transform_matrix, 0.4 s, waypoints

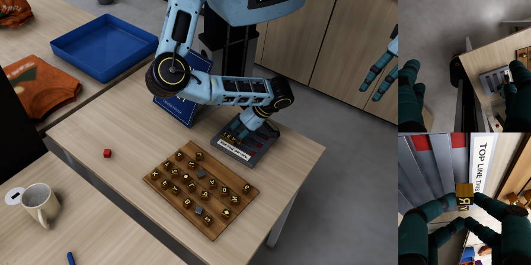R 267 -196 71, -34 -29 -90, 38 -91 15, 16, tips 19 -16 131, 19 17 131, -19 6 127, -19 -6 127. L 511 38 361, 0 0 -100, 0 -100 0, 112, tips 19 66 131, 19 -66 131, -19 -66 131, -19 66 131. Base. Camera 811 -626 836, -59 32 -75, 47 88 0
right matrix: 0.861 0.381 -0.337 0.267 0.291 -0.912 -0.288 -0.196 -0.418 0.150 -0.896 0.071; gripper: 0.016; thumb: 0.019 -0.016 0.131; index: 0.019 0.017 0.131; middle: -0.019 0.006 0.127; ring: -0.019 -0.006 0.127
left matrix: 1.000 0.000 -0.002 0.511 0.000 -1.000 0.002 0.038 -0.002 -0.002 -1.000 0.361; gripper: 0.112; thumb: 0.019 0.066 0.131; index: 0.019 -0.066 0.131; middle: -0.019 -0.066 0.131; ring: -0.019 0.066 0.131
base: 0.000 0.000 0.000

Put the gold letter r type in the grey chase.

right matrix: 0.861 0.381 -0.338 0.264 0.291 -0.913 -0.286 -0.196 -0.418 0.148 -0.896 0.059; gripper: 0.001; thumb: 0.019 -0.005 0.127; index: 0.019 -0.002 0.123; middle: -0.019 -0.001 0.124; ring: -0.019 0.000 0.124
